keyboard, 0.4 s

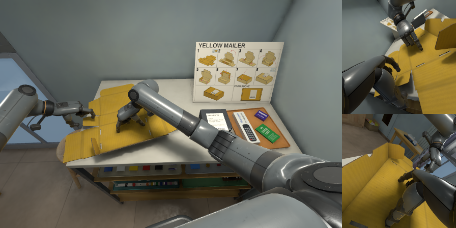R -193 578 410, -2 100 0, -97 -2 -24, 71, tips 17 -14 121, 29 103 124, 6 44 75, -13 40 67. L -404 558 434, 19 98 12, -81 22 -54, 39, tips 17 -8 116, 27 -84 118, 6 -44 75, -13 -40 67. Base. Head -17 50. Camera 592, 0 76 64, 100 0 0

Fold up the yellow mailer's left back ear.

R> x15 L> d6 f11 w6 x1
